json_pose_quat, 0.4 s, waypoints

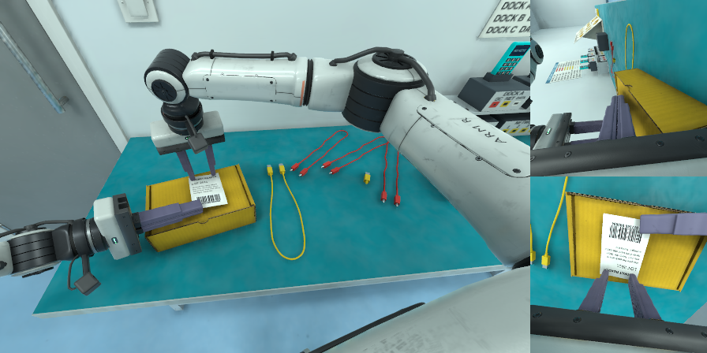R 564 -11 96, 20 0 -98, 0 100 0, 40. L 462 18 93, 17 -96 -21, -3 21 -98, 0. Base. Head -20 46. Camera 146 -28 482, 65 -24 -72, -34 -94 0
{"right": {"position": [0.564, -0.011, 0.096], "rotation": [0.103, 0.002, 0.995, -0.002], "gripper": 0.040}, "left": {"position": [0.462, 0.018, 0.093], "rotation": [0.054, -0.066, 0.775, -0.627], "gripper": 0.000}, "base": [0.000, 0.000, 0.000], "head": [-0.350, 0.804]}

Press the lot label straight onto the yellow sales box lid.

{"right": {"position": [0.564, -0.011, 0.084], "rotation": [0.104, 0.002, 0.995, -0.001]}, "left": {"position": [0.461, 0.018, 0.093]}}
